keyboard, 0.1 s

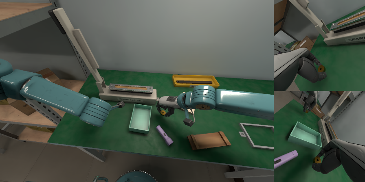R 134 473 271, 0 100 0, -77 0 63, 11, tips 16 28 124, 16 64 125, 6 44 68. L -181 459 235, 0 100 0, 72 0 -69, 10, tips 15 -29 124, 15 -65 125, 7 -44 68. Base. Camera 514, 0 75 66, 100 0 0

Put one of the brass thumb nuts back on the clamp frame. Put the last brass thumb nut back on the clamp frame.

R> r11 q4 x11 L> d3 r10 w10 q4 x10 middle 0 0 -1
